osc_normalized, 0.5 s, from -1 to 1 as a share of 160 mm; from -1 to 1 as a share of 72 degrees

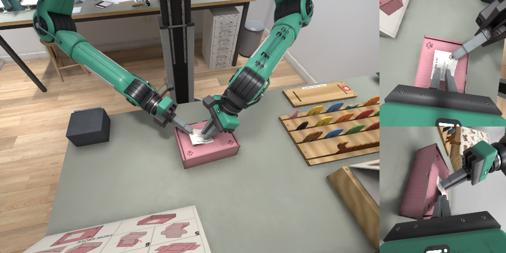R 537 -56 88, 63 69 -35, 24 26 93, 0. L 560 0 83, 5 -48 -88, -100 -10 0, 13. Base. Camera 881 -108 579, -59 10 -80, 19 98 -2

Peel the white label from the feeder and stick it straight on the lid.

[-0.022, -0.031, 0.053, 0.000, -0.002, -0.001, 0.78, 0.003, 0.000, -0.002, 0.000, 0.000, 0.000, 0.76, 0.000, 0.000, 0.000]
